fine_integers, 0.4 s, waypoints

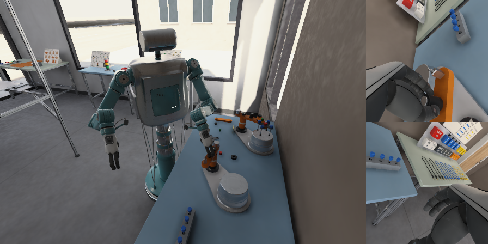R 449 -395 253, 0 0 -100, 98 -20 0, 59, tips 15 10 124, 21 84 125, 4 84 126. L 541 72 180, 7 22 -97, -98 21 -2, 17, tips 15 -31 124, 21 -63 124, 4 -64 124. Base. Camera 1155 -378 852, -77 37 -53, 45 89 -3
44920,-39482,25338,24361,19792,33,5901,1477,963,12434,2089,8354,12517,360,8376,12555,54127,7243,18049,-18512,22819,1909,1738,1506,-3102,12380,2126,-6319,12449,393,-6360,12437,0,0,0

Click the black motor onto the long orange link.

45010,-39476,25330,24363,19795,25,5912,1485,902,12435,2085,8321,12515,364,8393,12559,54111,7310,18203,-18523,22852,1993,431,1578,-3105,12306,2146,-6296,12499,444,-6313,12456,13,1,-1
